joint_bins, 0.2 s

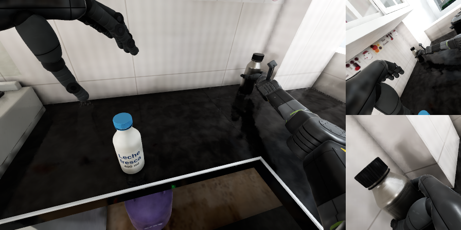R joints 85 46 -71 27 -145 7 -56, 772 -632 95, 96 20 -21, 21 -98 3, 51, tips 16 10 124, 21 76 125, 4 77 125, -13 79 122, -27 82 109. L joints 146 48 -94 117 113 -41 23, 384 12 319, 25 -40 -88, -47 75 -47, 90, tips 15 6 124, 21 -99 125, 4 -99 125, -12 -100 122, -28 -99 105. Torso joints 210. Camera 144 -25 407, 75 -23 -62, -26 -96 3

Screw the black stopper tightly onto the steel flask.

130 127 123 125 133 126 126 96 128 128 128 128 128 128 128 128 128 128 128 128 128 128 128 128 128 128 128 128 128 128 239 128 128 128 128 128 128 128 128 128 128 128 128 128 128 128 128
